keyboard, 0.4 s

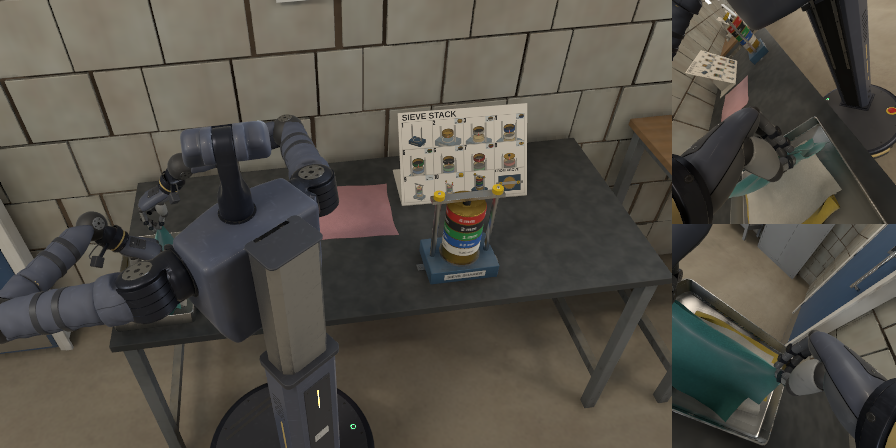R -556 1187 1254, -1 100 0, -99 -1 -14, 0, tips 17 44 122, 24 56 126, 5 51 124, -10 43 56, -22 41 51. L -518 1186 1056, 2 100 1, -99 3 -14, 0, tips 15 -28 123, 20 -44 123, 5 -42 123, -10 -43 56, -22 -42 51. Base. Camera 1324, -2 69 72, 100 3 0

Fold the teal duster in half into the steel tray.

R> a30 f18 s6 L> a30 f18 s6
